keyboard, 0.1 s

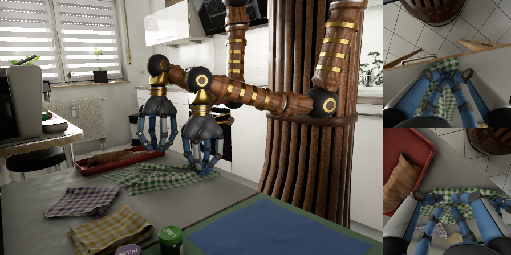R -137 261 896, -8 99 -14, 45 -9 -89, 34, tips 0 -27 179, 26 0 179, 0 26 178, -26 0 179. L 20 315 793, 0 100 0, 94 0 -35, 6, tips 0 13 179, 12 0 180, 0 -13 180, -13 0 179. Base. Camera 1100, -1 22 98, 100 5 0

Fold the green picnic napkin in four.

R> a1 f2 s1 k2 z2 L> x3
